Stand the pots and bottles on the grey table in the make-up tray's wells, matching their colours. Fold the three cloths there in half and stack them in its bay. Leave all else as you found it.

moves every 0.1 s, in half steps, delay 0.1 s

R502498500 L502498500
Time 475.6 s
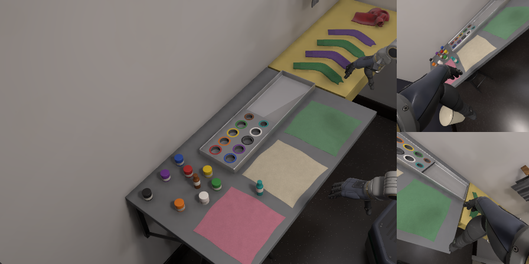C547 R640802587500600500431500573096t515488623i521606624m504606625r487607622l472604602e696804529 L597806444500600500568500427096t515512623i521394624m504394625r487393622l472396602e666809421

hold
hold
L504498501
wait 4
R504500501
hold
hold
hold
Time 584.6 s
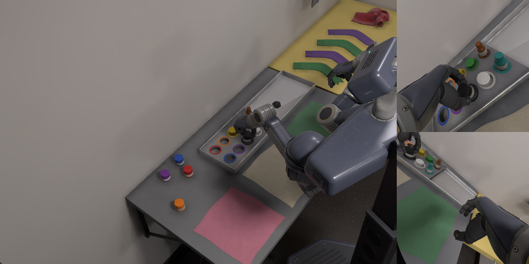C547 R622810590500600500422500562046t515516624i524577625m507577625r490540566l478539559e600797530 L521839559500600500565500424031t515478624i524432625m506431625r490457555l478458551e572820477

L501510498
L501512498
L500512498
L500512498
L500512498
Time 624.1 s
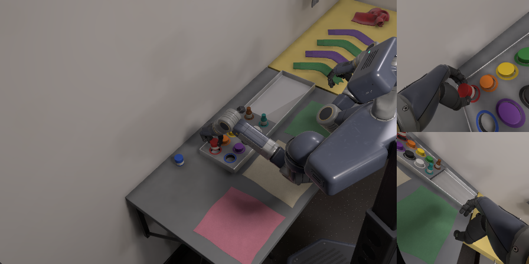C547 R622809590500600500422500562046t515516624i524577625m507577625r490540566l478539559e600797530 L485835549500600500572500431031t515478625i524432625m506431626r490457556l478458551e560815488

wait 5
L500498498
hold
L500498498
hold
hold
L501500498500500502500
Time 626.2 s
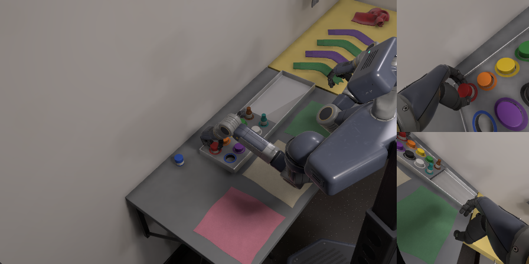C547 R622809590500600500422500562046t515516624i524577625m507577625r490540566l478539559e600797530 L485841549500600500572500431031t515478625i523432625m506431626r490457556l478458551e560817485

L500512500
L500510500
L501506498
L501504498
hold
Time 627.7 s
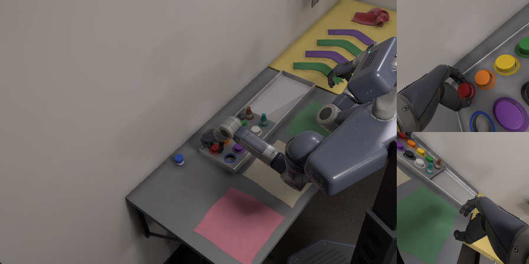C547 R622810590500600500422500562046t515516624i524577625m507577625r490540566l478539559e600797530 L485844549500600500572500431041t515483625i524427626m506427626r490457556l478458551e560818483

Li500497500m500494499r500503504l501502506
Lm500499500r500503504
Lm500502500r500502504l500500503
Lr500500502l500500502
Lr500500502
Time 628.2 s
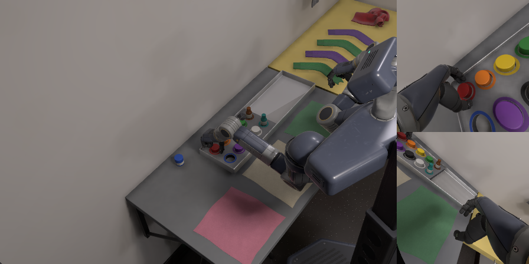C547 R622809590500600500422500562046t515516624i524577625m507577625r490540566l478539559e600797530 L485844549500600500572500431053t515487625i524420625m506418625r490460563l479461558e560818483

Lr500500502
hold
L501494498r500499501
L501484498
L500474500e502490516
L500468500e501488520
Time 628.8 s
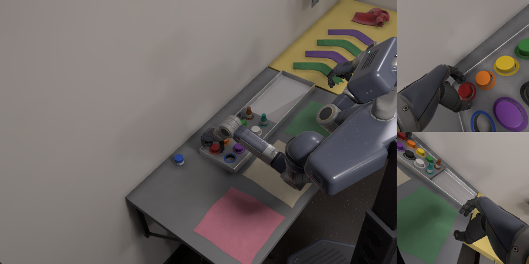C547 R622809590500600500422500562046t515516624i524577625m507577625r490540566l478539559e600797530 L485842549500600500572500431052t515487625i524420626m506419625r490460566l478461559e560818484

L495460497e495486522
L486450493e488480528
L467452490
L440468484500498500500
L420484476500496500500
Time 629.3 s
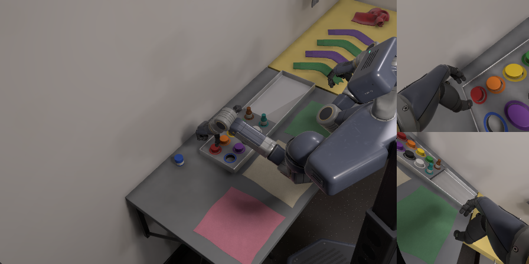C547 R622809590500600500422500562046t515516624i524577625m507577625r490540566l478539559e600797530 L480831547499600500573501431052t515487625i524420626m506419625r490460566l478461559e558813490

L411494474
L409498475500498500500
L413498474500496500500
L422502478
L436510481
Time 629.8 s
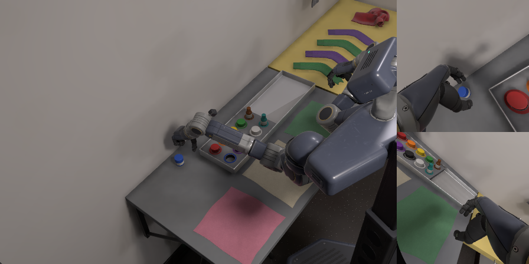C547 R621809590500600500422500562046t515516624i524577625m507577625r490540566l478539559e600797530 L455830541501600500575499433052t515487625i524420626m506419625r490460566l478461559e542806496

L453518485500498502500e469486501
L475526490
L491524496
L500520498
L502512500
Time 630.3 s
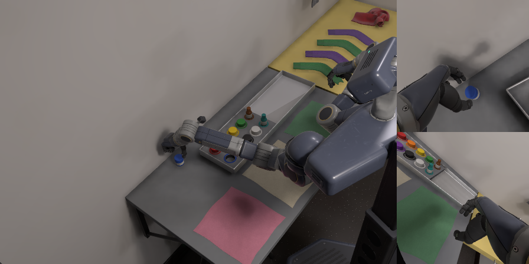C547 R621809590500600500422500562046t515516624i524577625m507577625r490540566l478539559e600797530 L446836539500600500575500434052t515487625i524420626m506419625r490460566l478461559e535804496

L501506498
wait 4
L502498500
L504498499
hold
hold
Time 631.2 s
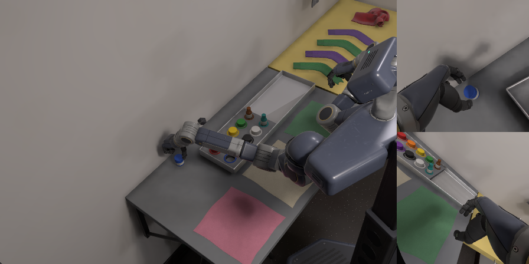C547 R621809590500600500422500562046t515516624i524577625m507577625r490540566l478539559e600797530 L446837539500600500575500434052t515487625i524420626m506419625r490460566l478461559e535804495

L502498500
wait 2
L502502500
L501508498
L501516498
L500520498
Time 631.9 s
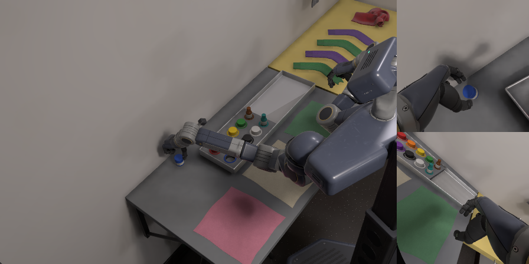C547 R622809590500600500422500562046t515516624i524577625m507577625r490540566l478539559e600797530 L446839539500600500575500434052t515487625i524420626m506419625r490460566l478461559e535805495

L500524498502500500500
L502524500
L501518498
L501510498
hold
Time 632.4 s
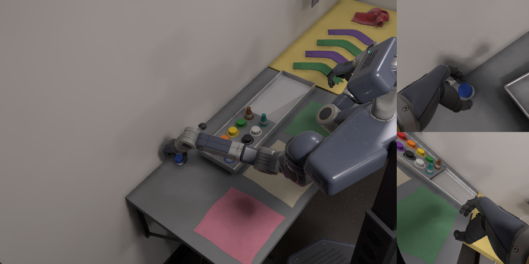C547 R621809590500600500422500562046t515516624i524577625m507577625r490540566l478539559e600797530 L446845539500600500575500434052t515487625i524420626m506419625r490460566l478461559e536807493

hold
Lt500496500i500504500m500504500
Lt500495500i500505500m500505500
Li500505500
Lt500495500i500505500m500505500
Lt500495500i500505500m500505500
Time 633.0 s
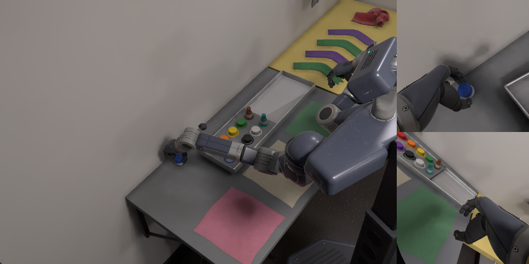C547 R622809590500600500422500562046t515516624i524577625m507577625r490540566l478539559e600797530 L446845539500600500575500434044t515483625i524425626m506424625r490460566l478461559e536807493

Lt500495500i500506500m500505500
Lt500495500i500506500m500505500
Lt500495500i500506500m500505500
Lt500498500i500502500m501500500
Lt500492498i499503499m500502499r500500499
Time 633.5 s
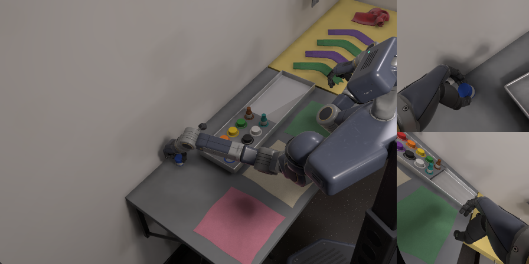C547 R622809590500600500422500562046t515516624i524577625m507577625r490540566l478539559e600797530 L446845539500600500575500434033t515479625i524431626m506430626r490460566l478461559e536807493

Lt501486496i499505498m500504498r500500497l501500498
Lt501484496i499507498m500507498
Li499508498r500500497l501500497
Li499509498m500508498r500500497
Ll500500498
Lr500500497l500500498
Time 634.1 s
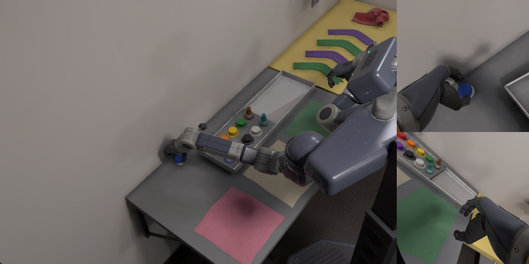C547 R621809590500600500422500562046t515516624i524577625m507577625r490540566l478539559e600797530 L446845539500600500575500434031t515477624i524431625m506430625r490460562l479460556e536807493

hold
Lt502485497r500499497l500499498
L502492500
L502484500r500499498l500499498
L501476498
L501470498r499499498l500499498
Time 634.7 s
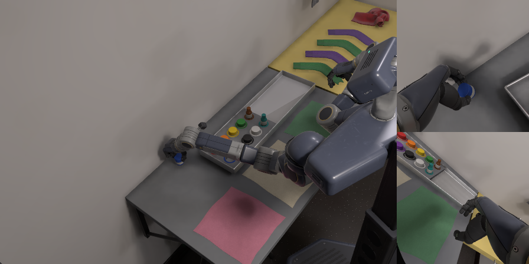C547 R621809590500600500422500562046t515516624i524577625m507577625r490540566l478539559e600797530 L446843539500600500575500434031t515477624i524431625m506430625r490459558l479459552e535806493

L501462498
L502454500
L510444500
L522440499e509484518
L549456496500502500500
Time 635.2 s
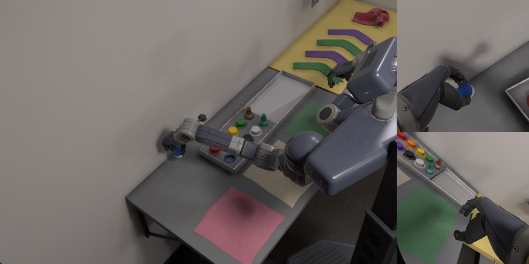C547 R621809590500600500422500562046t515516624i524577625m507577625r490540566l478539559e600797530 L447831539500600500575500434031t515477624i524431625m506430625r490458556l478458551e535804496

L575476494
L593492492500502500500
L599500492500504498500
L601502492
L599502492498502499500
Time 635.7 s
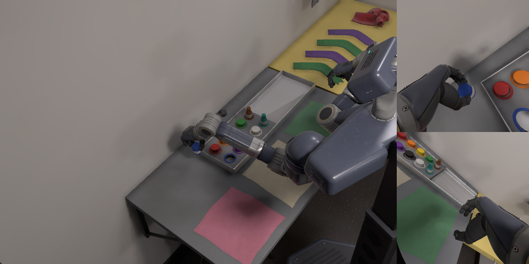C547 R622809590500600500422500562046t515516624i524577625m507577625r490540566l478539559e600797530 L467827537500600501574501432031t515477624i524431625m506430625r490458556l478458551e549810493

L595502493e559530463
L589504494500502500500e552526460
L581504494
L570508493500502498500
L554518495
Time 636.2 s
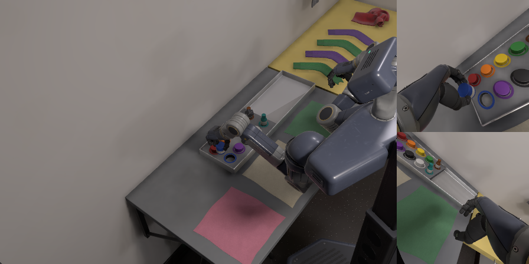C547 R622809590500600500422500562046t515516624i524577625m507577625r490540566l478539559e600797530 L494827536499600500573501431031t515477624i524431625m506430625r490458556l478458551e564819482

L536526497
L520528497
L508526498
L503522497
L501516498
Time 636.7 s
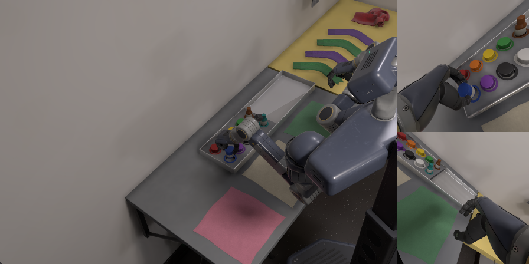C547 R622809590500600500422500562046t515516624i524577625m507577625r490540566l478539559e600797530 L501834535500600500572500431031t515477624i524431625m506430625r490458556l478458551e567823472

L501508498
hold
hold
L500500500
L500504500
L500506498
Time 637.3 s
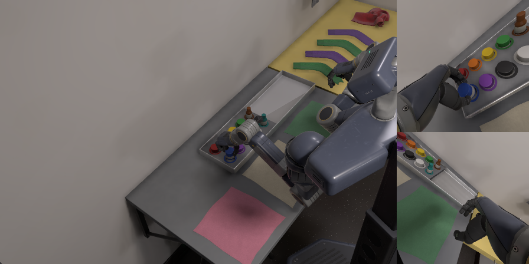C547 R622809590500600500422500562046t515516624i524577625m507577625r490540566l478539559e600797530 L501836535500600500572500431031t515477624i524431625m506430625r490458556l478458551e567824470

L501506498
L501506498
L501508498
L501508498
L501510498
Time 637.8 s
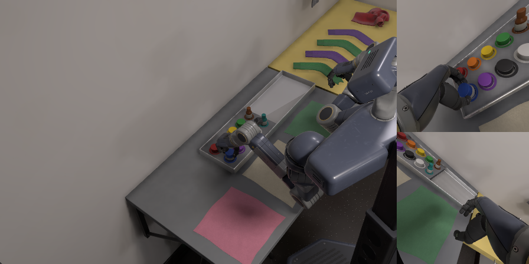C547 R622810590500600500422500562046t515516624i524577625m507577625r490540566l478539559e600797530 L501839535500600500572500431031t515477624i524431625m506430625r490458556l478458551e566825468

L500512500500500502500
L500512500
L501512498
L501512498
L501510498
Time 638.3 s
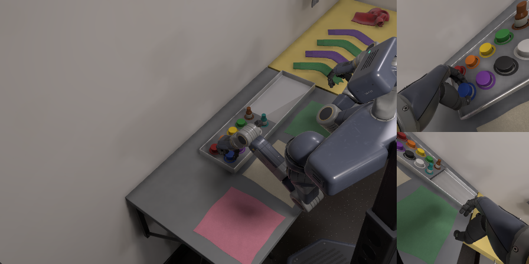C547 R622810590500600500422500562046t515516624i524577625m507577625r490540566l478539559e600797530 L501842535499600500572501431031t515477624i524431625m506430625r490458556l478458551e566826465

L500508498
L500504498
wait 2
Lt501492499i499504499m500504499r500499500
Lt500499500i500500501m500501500r500500499
Lt500501500i500498500m500498500r500501500
Lt500502500i500497500m500497500r500501500
Lt500503500i500496500m500496500
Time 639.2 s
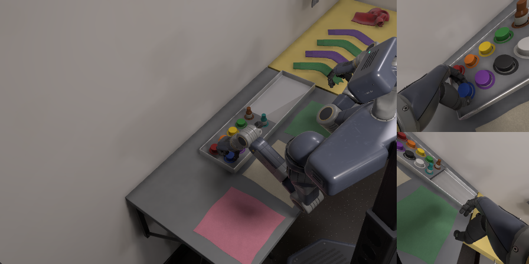C547 R622810590500600500422500562046t515516624i524577625m507577625r490540566l478539559e600797530 L501844535499600500572501431033t515479625i524430626m506430625r490458556l478458551e566826464

Lt500508500i500491500m500492500r500500502l500501501
Lr500499504l501503503
Lt500504500r500501505l501502505
hold
Lr500501506l500500502
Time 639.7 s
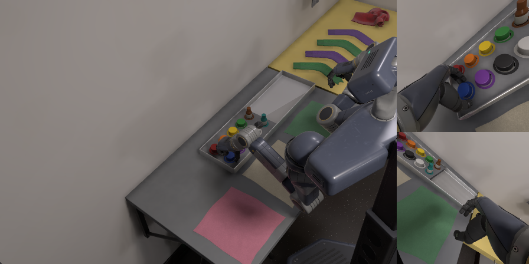C547 R622809590500600500422500562046t515516624i524577625m507577625r490540566l478539559e600797530 L501844535499600500572500431050t515486625i524421626m506421625r490459559l479461554e566826464

L501494498l500500502
L501488498r500499503
L502476500r500500502l500500502
L501462498
L501450496l500500502
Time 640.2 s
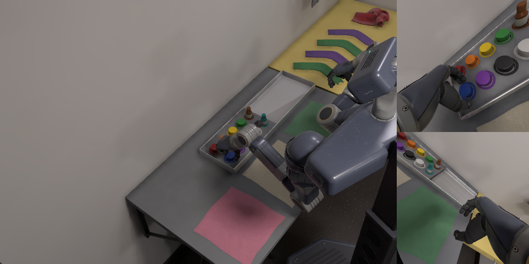C547 R622809590500600500422500562046t515516624i524577625m507577625r490540566l478539559e600797530 L501841535499600500572501431050t515486625i524421626m506421625r490459565l478461557e566825466

L505440495e507482546
L508438492
L512446489l501500501
L509460487
L506474490
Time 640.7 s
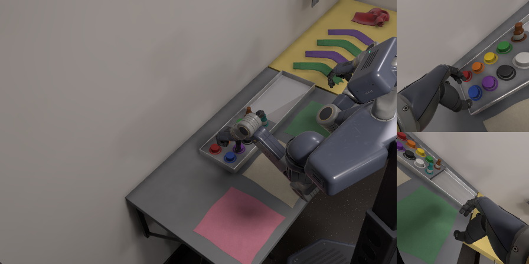C547 R622810590500600500422500562046t515516624i524577625m507577625r490540566l478539559e600797530 L502826534499600500572501431050t515486625i524421626m506421625r490460566l478461559e567822475

L505486495
hold
L501498498
hold
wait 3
L500500498
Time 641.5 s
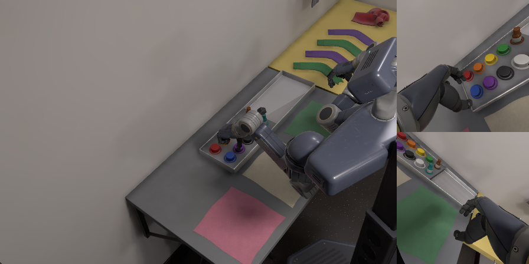C547 R622809590500600500422500562046t515516624i524577625m507577625r490540566l478539559e600797530 L503823533499600500572501431050t515486625i524421626m506421625r490460566l479461560e567821477

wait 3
B498498504
B491494516
B481488532
R505496495500500500500 B472481547
B466476558
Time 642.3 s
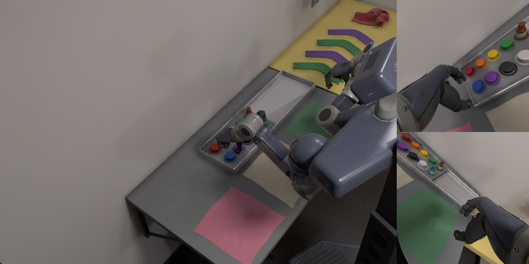C547 R618810589500600500419500558046t515516624i524577625m507577625r490540566l478539559e600797527 L503824525500600500576500435050t515486625i524421626m506421625r490460566l479461560e570821472

R507498496 B463474564
B463474565
B466475562
B470479554
B477484541
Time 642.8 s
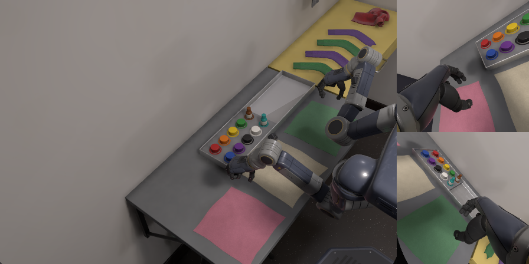C547 R609809576500600500407500538046t515516624i524577625m507577625r490540566l478539559e605797513 L511823488499600500589501454050t515486625i524421626m506421625r490460566l479461560e588821452

B486490524
B495496509
hold
hold
hold
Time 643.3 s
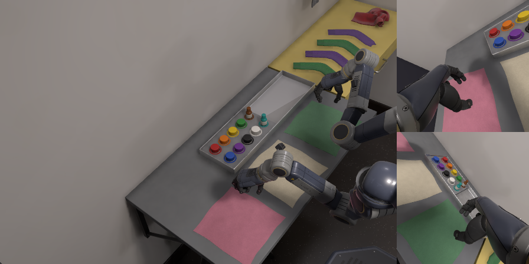C547 R606810572500600500405500530046t515516624i524577625m507577625r490540566l478539559e607797508 L516823476499600500592501462050t515486625i524421626m506421625r490460566l479461560e596821447

hold
hold
hold
hold
hold
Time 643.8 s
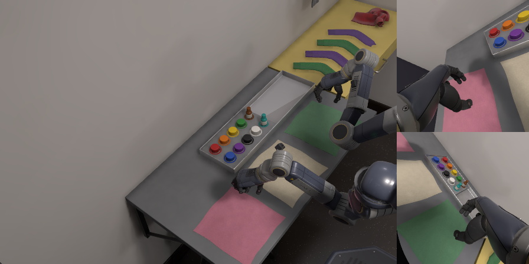C547 R606809572500600500405500530046t515516624i524577625m507577625r490540566l478539559e607797508 L516823476499600500592501462050t515486625i524421626m506421625r490460566l479461560e596821447

hold
hold
L502496500
L499494502500500502500
L496490507503502503500e491502496
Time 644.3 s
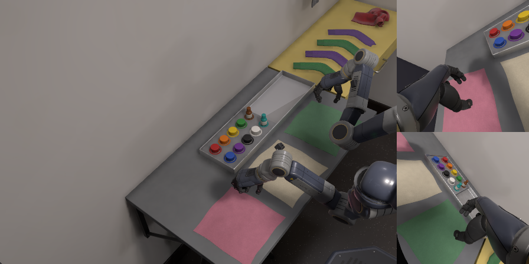C547 R605809572500600500405500530046t515516624i524577625m507577625r490540566l478539559e607797508 L516823476499600500592501462050t515486625i524421626m506421625r490460566l479461560e596821447

L493484512503504505500e484504494
L491480515506504507500e482502494
L490476519506504509500e480502493
L491472521506506509500e477502489
L491472523507506511500e474502488
